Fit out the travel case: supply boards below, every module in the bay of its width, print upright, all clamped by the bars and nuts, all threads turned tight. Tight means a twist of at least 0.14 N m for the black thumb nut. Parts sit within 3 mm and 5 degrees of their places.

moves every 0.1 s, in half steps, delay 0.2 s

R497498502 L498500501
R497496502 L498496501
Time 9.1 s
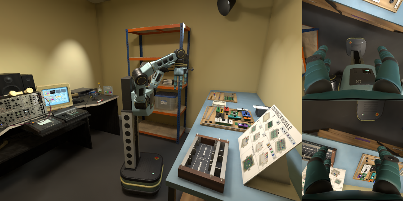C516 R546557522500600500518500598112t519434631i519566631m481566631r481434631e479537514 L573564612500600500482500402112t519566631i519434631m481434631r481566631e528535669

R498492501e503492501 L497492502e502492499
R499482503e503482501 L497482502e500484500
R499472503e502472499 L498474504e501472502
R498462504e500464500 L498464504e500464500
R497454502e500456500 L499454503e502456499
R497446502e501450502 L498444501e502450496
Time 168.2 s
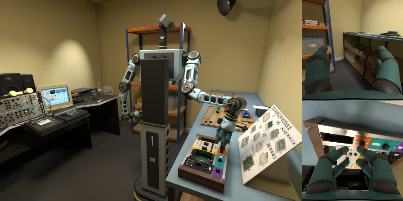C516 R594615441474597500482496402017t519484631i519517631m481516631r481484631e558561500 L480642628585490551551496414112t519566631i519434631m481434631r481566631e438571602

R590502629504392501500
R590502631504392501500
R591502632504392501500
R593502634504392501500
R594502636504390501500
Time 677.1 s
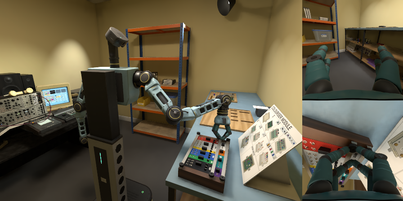C516 R601621456495597475598500481013t518486630i519515631m481505627r481495627e531586457 L397670577585490552552496414112t519566631i519434631m481434631r481566631e355600550

R495500504500542500500e510490499
R495498504500544500500e511480489
R495498504500544500500e512476484
R495498504500546500500e510476485
R495498504500546500500e511478487
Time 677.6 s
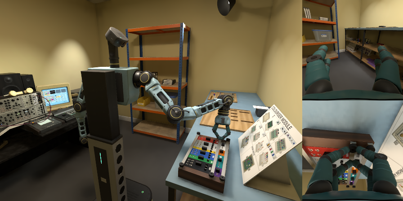C516 R600621456489597477589500455013t518486630i519515631m481505627r481495627e533583456 L397670577585490552552496414112t519566631i519434631m481434631r481566631e355600550

R495500504500546500500e509482489
R495498504500546500500e510484491
R495498504500546500500e509486493
R495498505500544500500e507486494
R497500505500544500500e507488496
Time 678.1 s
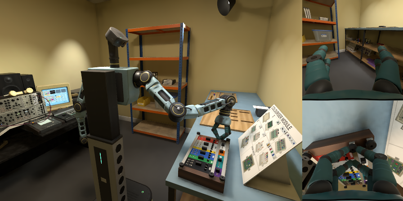C516 R599621457481597483567500426013t518486630i519515631m481505627r481495627e535579454 L397670577585490552552496414112t519566631i519434631m481434631r481566631e355600550

R497500505500544500500e505490496
R495500505500546500500
R497498505500546500500e504494499
R497498505500544500500
R497498503500530500500
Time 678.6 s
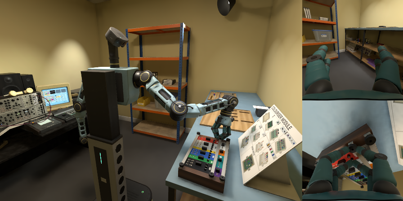C516 R598621458476597490540500408013t518486630i519515631m481505627r481495627e536578454 L397670577585490552552496414112t519566631i519434631m481434631r481566631e355600551

hold
hold
hold
hold
hold
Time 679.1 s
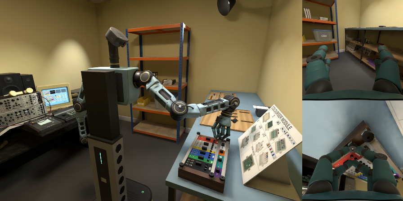C516 R598621459475597493528500404013t518486630i519515631m481505627r481495627e536578454 L397670577585490552552496414112t519566631i519434631m481434631r481566631e355600550

Re501494496
R498498499
Rt501521490i499467481
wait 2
Rt501520491i499469483m500480488r500520488
Rt500510496i499484493m500490495r500510495
Rt500500499i500501500m500501500r500499500
Rt500498500i500503500m500502500r500498500
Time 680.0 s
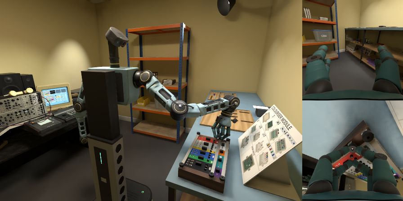C516 R598621459475597493528500404014t518484631i519515631m481506628r481494628e536577453 L397670577585490552552496414112t519566631i519434631m481434631r481566631e355600550

Rt500497500i500504500m500503500r500497500
hold
Ri500501500
hold
Rt500501500m500505501r500496501
Rt501500500m500507502r500493502
Rm500508502r500492502
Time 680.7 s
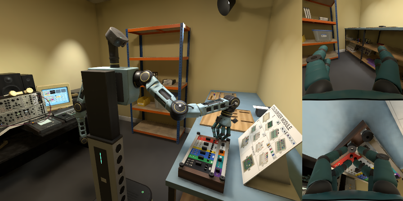C516 R598621459475597493528500404021t518481631i519518631m481509628r481491628e536577453 L397670577585490552552496414112t519566631i519434631m481434631r481566631e355600550

Rr500494502
Rm500504501
Ri500501500m500503501r500498501
R500498500500498500500t500499500r500498501
R500498500500492500500m500502501
R501496498500474500500r500498501e501478481
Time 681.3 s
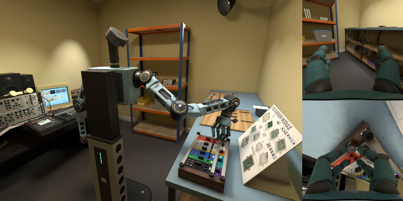C516 R598621459475597493528500404021t519481631i519519631m481518630r481483631e536577453 L397670577585490552552496414112t519566631i519434631m481434631r481566631e355600550

R503490495498438499500e498448457
R504486491498404501500r500499500e498432447
R506484490500382500500
R508488492501376502500
R511496493501374502500
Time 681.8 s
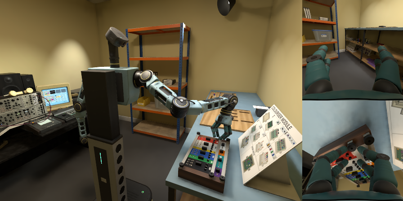C516 R599619457483597480576499435023t519480631i519519631m481519631r481481631e536568446 L397670577585490552552496414112t519566631i519434631m481434631r481566631e355600550

R513504496501374502500e473494476
R514510498501374502500e464516483
R513512501500386500500e464528489
R507510502500424500500
R502506501500462500500
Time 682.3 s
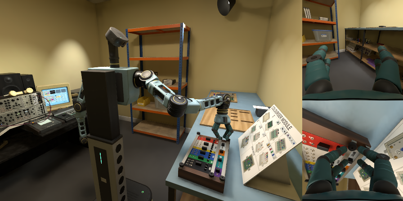C516 R603621456505597474598500518023t519480631i519519631m481519631r481481631e530568441 L397670577585490552552496414112t519566631i519434631m481434631r481566631e355600550

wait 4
Rm500502501
Rt500504500i500496500m500497500r500505500
Rm500496500
Rt500504500i500496500m500496500r500505500
Rt500499500i500501500m500496500r500505500
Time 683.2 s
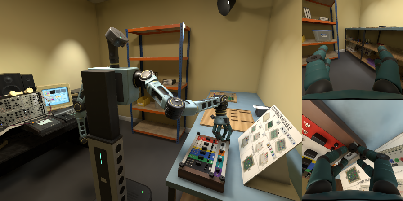C516 R603621456507597475596500527019t519482631i519518631m481518631r481483631e529569441 L397670577585490552552496414112t519566631i519434631m481434631r481566631e355600550

Ri500501500m500496500
Rt500506498i500492497m500493497r500508497
Rt500515494i500479491m500482491r500518490
Rt500521490i500469483m500473484r500527483
R498498501500502500500t500521490i500469483r500523485
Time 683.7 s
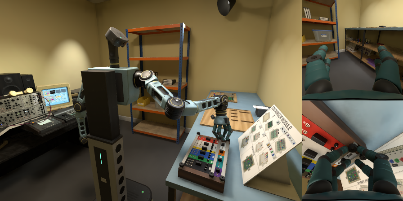C516 R603622456507597475596500527015t519485630i519515630m481508628r481493628e529569441 L397670577585490552552496414112t519566631i519434631m481434631r481566631e355600550

R498498501500510500500
R496498501500518500500
R494498500500530500500
R494498500500536500500
R494498500500542500500
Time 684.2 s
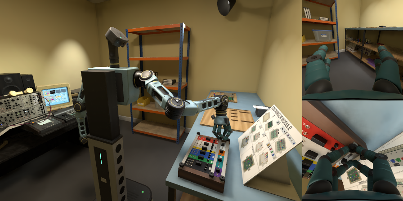C516 R603622456505597475598500519013t519485630i519515630m481505627r481495627e529570442 L397670577585490552552496414112t519566631i519434631m481434631r481566631e355600550

R492498500500542500500
R492498500500544500500
R494498502500542500500
R494498502500534500500
R496498501499524498500
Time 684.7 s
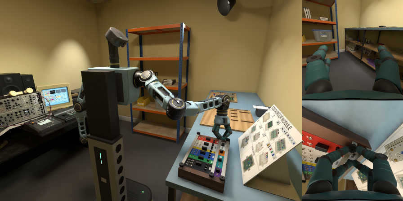C516 R602622456497597474599500489013t518485630i519515630m481505627r481495627e531571444 L397670577585490552552496414112t519566631i519434631m481434631r481566631e355600550

R496498501499518498500
R496498501500516500500
R496498501500516500500
R496498501500518500500
R494498502500526500500
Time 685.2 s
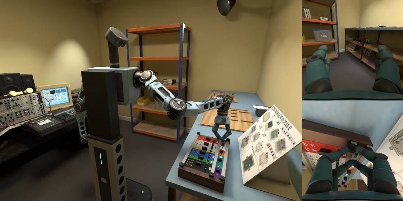C516 R601622456493597475597500474013t518485630i519515630m481505627r481495627e532572445 L397670577585490552552496414112t519566631i519434631m481434631r481566631e355600550

R494498502500534500500
R494498502500540500500e508500508
R492498502500544500500e509492504
R493498504500544500500e510488499
R495498504500540500500e509492502
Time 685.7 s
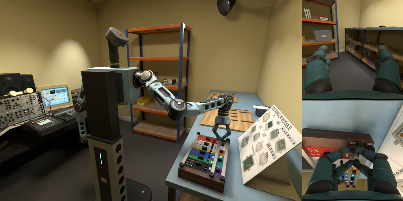C516 R600622456488597477588500452013t518485630i519515630m481505627r481495627e534573447 L397670577585490552552496414112t519566631i519434631m481434631r481566631e355600550

R494498502500526500500
R496498501500514500500
hold
hold
Ri499469483
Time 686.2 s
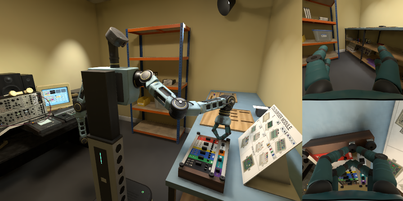C516 R599622457484597480578500438013t518485630i519515630m481505627r481495627e535572447 L397670577585490552552496414112t519566631i519434631m481434631r481566631e355600550

R498498501500502500500
R498498501500508500500i499469483
R496498501500516500500i499469483e504494499
R495498504500528500500i499469483e505488496
R495498504500538500500i498469483
R493498504500544500500i498469483e506490500
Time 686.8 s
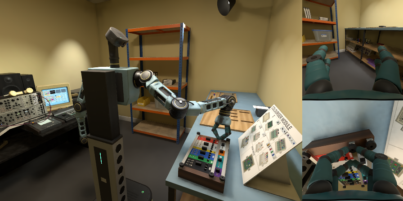C516 R599622457482597481573500432013t518485630i519515630m481505627r481495627e535571447 L397670577585490552552496414112t519566631i519434631m481434631r481566631e355600550

R493498506500546500500i498469483e506490498
R495498505500546500500i498469483e504492499
R495498505500544500500i498469483
R495498504500534500500i498469483
Ri498469483
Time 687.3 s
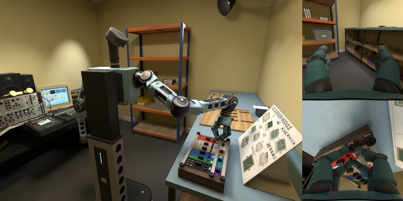C516 R598622458477597488546500411013t518485630i519515630m481505627r481495627e537569447 L397670577585490552552496414112t519566631i519434631m481434631r481566631e355600551

Ri498469483
Ri498469483
Ri498469483
Ri498469483
Rt501519492i498472485m500481489r500519488
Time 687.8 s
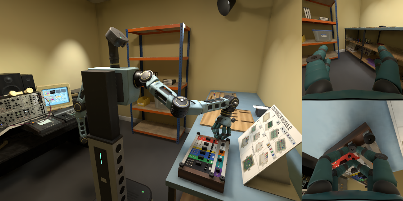C516 R598622458476597490541500409014t518485630i519515630m481506628r481495628e537570448 L397670577585490552552496414112t519566631i519434631m481434631r481566631e355600551

Rt500509497i499487495m500491496r500509496
Rt500499500i500501500m500501500r500499500
Rt500498500i500503500m500502500r500497500
Rt500498500m500502500
hold
hold
hold
Ri500499500
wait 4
R499488502t500497500i500502500m500503500r500498500
R499478502t501495500i500504500m500510502r500489502
R498462501i500505500m500512502r500487503e502482491
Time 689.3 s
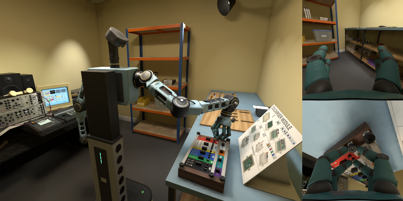C516 R598621458476597490541500409020t518482631i519518630m481509628r481492627e537570448 L397670577585490552552496414112t519566631i519434631m481434631r481566631e355600551

R498456501m500511503r500489503e503472487
R498456501i500502501m500507502r500493502e503472487
R499464502m500504501r500496501
R499476502
Rm500502500
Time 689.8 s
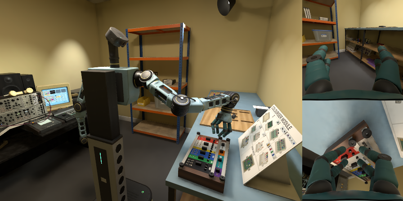C516 R598614458476597490541500409029t519477631i519522631m481521631r481479631e537566446 L397670577585490552552496414112t519566631i519434631m481434631r481566631e355600550

R498496501
hold
Rr500499500
hold
R498496501 L498496501e502496499
R498484501e500486500 L498486501e502486499
R498468501e500470500 L498470501e502470499
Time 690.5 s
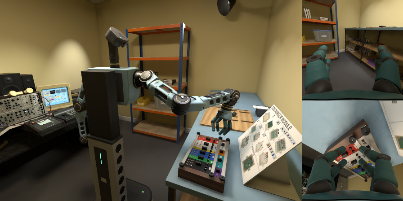C516 R598612458476597490541500409029t519477631i519523631m481523631r481477631e537565445 L397670577585490552552496414112t519566631i519434631m481434631r481566631e355600551

R498450501e500456500 L500454500e494452502
R498436501e500446500 L500438500e481438507
R498434501e500444500 L498436501e481436507
R499440502e500446500 L498440501e490440503
R499444502e500446500 L499444502e498446501
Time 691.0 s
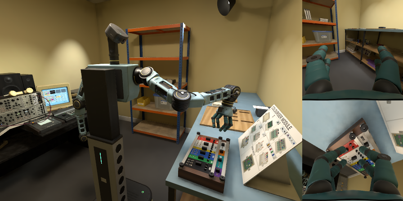C516 R598602458476597490541500409029t519477631i519523631m481523631r481477631e537556445 L397660576585491552552496414112t519566631i519434631m481434631r481566631e353590551

R499446502e500446500 L499446502e500446500
R498446501e499446498 L498448501e502448499
R498448501e499448498 L498450501e502450499
R498448501e500450500 L498450501e502450499
R498456501e498452501 L500456500e513456496
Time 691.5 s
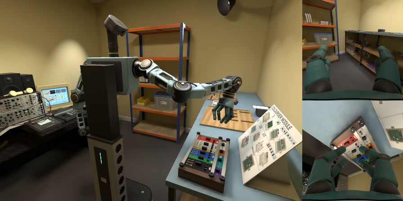C516 R598590458476597490541500409029t519477631i519523631m481523631r481477631e537545445 L397649577585491552552496414112t519566631i519434631m481434631r481566631e352578551

R498468501e498460501 L500470500e525470491
hold
hold
L498500501
hold
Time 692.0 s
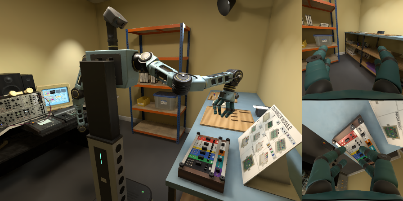C516 R598585458476597490541500409029t519477631i519523631m481523631r481477631e537538446 L397643576585490551551496414112t519566631i519434631m481434631r481566631e356572550

hold
hold
hold
hold
hold
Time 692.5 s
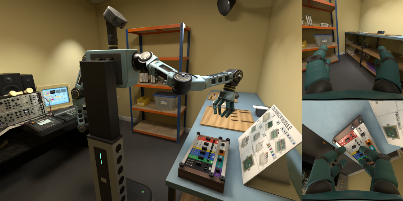C516 R598585458476597490541500409029t519477631i519523631m481523631r481477631e537538446 L397643577585490552552496414112t519566631i519434631m481434631r481566631e355572550

hold
hold
hold
hold
hold
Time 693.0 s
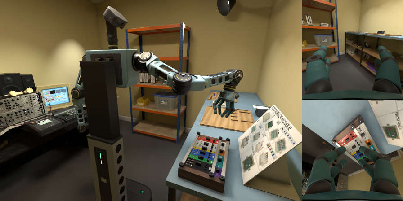C516 R598584458476597490541500409029t519477631i519523631m481523631r481477631e537538446 L397643576585490552552496414112t519566631i519434631m481434631r481566631e355572550

done
